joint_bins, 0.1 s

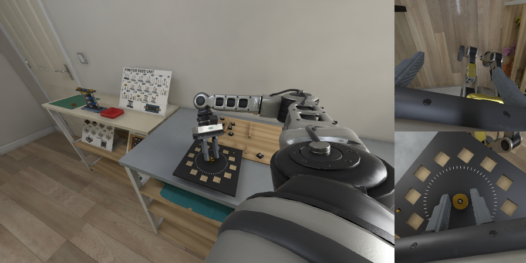R joints 66 80 -73 100 112 -105 42, 295 -374 67, -47 31 -83, 39 91 12, 33. L joints 135 59 -100 104 120 -112 49, 360 280 317, 0 0 -100, 0 -100 0, 110. Torso joints 377. Base. Head -49 34. Camera 98 -66 428, 54 -62 -57, -75 -66 0

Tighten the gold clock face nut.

127 130 130 132 126 130 107 76 128 128 128 128 128 128 128 255 128 128 128 128 128 128
